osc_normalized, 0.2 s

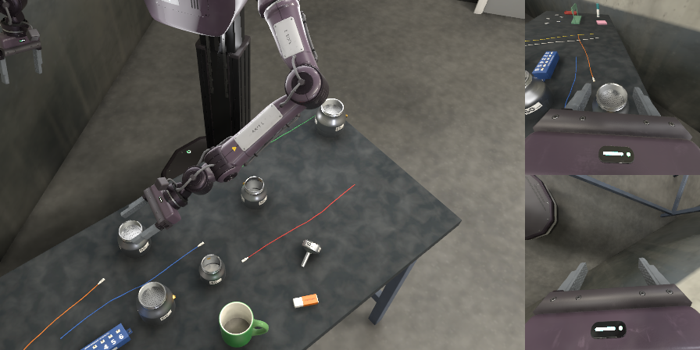R 385 -402 222, 33 0 -94, 92 -23 32, 95. L 652 82 94, 69 -61 -39, -66 -75 0, 77. Base. Camera 1143 608 1201, -56 -20 -80, -36 93 2

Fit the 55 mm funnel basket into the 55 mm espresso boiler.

[0.000, 0.000, 0.000, 0.000, 0.000, 0.000, -0.73, 0.000, 0.000, 0.000, 0.000, 0.000, 0.000, -0.55, 0.000, 0.000, 0.000]
